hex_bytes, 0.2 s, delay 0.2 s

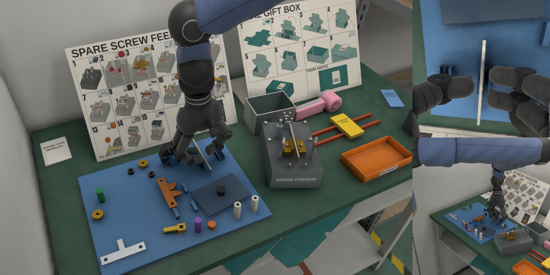R -5 687 661, 6 100 2, -91 6 -41, 14, tips 0 -19 158, 15 18 160, -15 17 160. Base. Camera 734, 0 69 73, 100 0 0

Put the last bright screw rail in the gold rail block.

8087FF805800800800E78800800800800800800800800800800800800
